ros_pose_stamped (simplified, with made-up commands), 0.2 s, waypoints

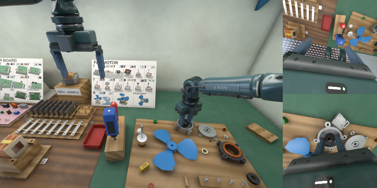R 555 -194 56, -2 -3 -100, 35 -94 3, 33. L 459 205 346, 0 0 -100, 0 -100 0, 110. Base. Camera 118 4 495, 84 4 -54, 5 -100 0
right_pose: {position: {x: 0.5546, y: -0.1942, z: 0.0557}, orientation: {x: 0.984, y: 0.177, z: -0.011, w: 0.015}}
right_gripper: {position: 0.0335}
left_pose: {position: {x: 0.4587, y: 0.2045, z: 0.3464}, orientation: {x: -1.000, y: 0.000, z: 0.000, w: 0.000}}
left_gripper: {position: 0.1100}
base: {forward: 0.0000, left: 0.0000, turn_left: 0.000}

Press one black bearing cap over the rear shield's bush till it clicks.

right_pose: {position: {x: 0.5560, y: -0.1916, z: 0.0466}, orientation: {x: 0.982, y: 0.177, z: -0.048, w: 0.049}}
right_gripper: {position: 0.0236}
left_pose: {position: {x: 0.4586, y: 0.2047, z: 0.3466}, orientation: {x: -1.000, y: -0.001, z: 0.000, w: 0.000}}
base: {forward: -0.0006, left: -0.0001, turn_left: 0.000}
